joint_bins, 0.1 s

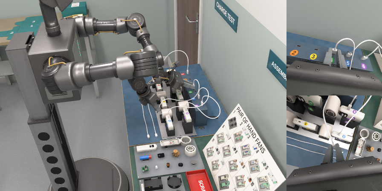R joints 103 17 -122 125 -62 -30 -19, 492 -136 127, 42 6 -90, 50 -85 17, 10. L joints 93 -6 -125 78 -53 -49 -4, 704 5 145, 86 2 -50, 2 -100 0, 15. Torso joints 748. Base. Camera 369 -1373 1105, 4 81 -58, 99 -10 -8

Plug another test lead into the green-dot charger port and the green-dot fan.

128 128 128 128 128 128 128 0 128 128 127 126 131 129 126 0 128 128 128 128
